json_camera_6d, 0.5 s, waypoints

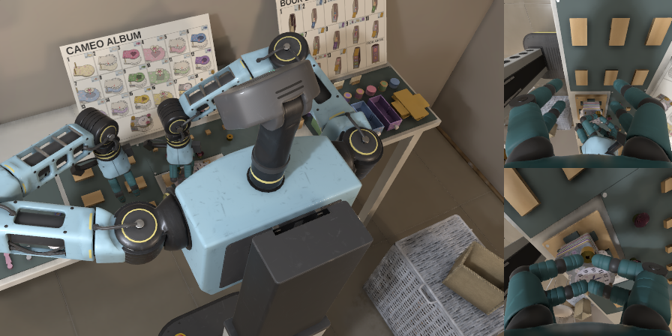R -181 10 1398, 1 59 81, 2 -81 59, 8, tips 19 -12 109, 19 12 109, -19 6 106, -19 -6 105. L -313 32 1257, 4 52 85, -45 -75 48, 70, tips 19 43 131, 19 -43 131, -19 -43 131, -19 43 131. Base. Camera 1204, 12 -59 -80
{"right": {"position": [-0.181, 0.010, 1.398], "rotation": [-1.000, -0.006, 0.021, 0.017, -0.806, 0.591], "gripper": 0.008, "thumb": [0.019, -0.012, 0.109], "index": [0.019, 0.012, 0.109], "middle": [-0.019, 0.006, 0.106], "ring": [-0.019, -0.006, 0.105]}, "left": {"position": [-0.313, 0.032, 1.257], "rotation": [-0.893, 0.399, -0.206, -0.448, -0.753, 0.482], "gripper": 0.070, "thumb": [0.019, 0.043, 0.131], "index": [0.019, -0.043, 0.131], "middle": [-0.019, -0.043, 0.131], "ring": [-0.019, 0.043, 0.131]}, "base": [0.000, 0.000, 0.000]}

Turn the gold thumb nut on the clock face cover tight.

{"right": {"position": [-0.196, 0.024, 1.386], "rotation": [-0.232, -0.712, 0.663, 0.968, -0.104, 0.227], "gripper": 0.000, "thumb": [0.019, -0.005, 0.104], "index": [0.019, 0.002, 0.103], "middle": [-0.019, 0.002, 0.104], "ring": [-0.019, -0.004, 0.103]}, "left": {"position": [-0.313, 0.032, 1.257], "rotation": [-0.893, 0.400, -0.206, -0.448, -0.753, 0.482], "gripper": 0.070, "thumb": [0.019, 0.043, 0.131], "index": [0.019, -0.043, 0.132], "middle": [-0.019, -0.043, 0.131], "ring": [-0.019, 0.043, 0.131]}, "base": [0.000, 0.000, 0.000]}
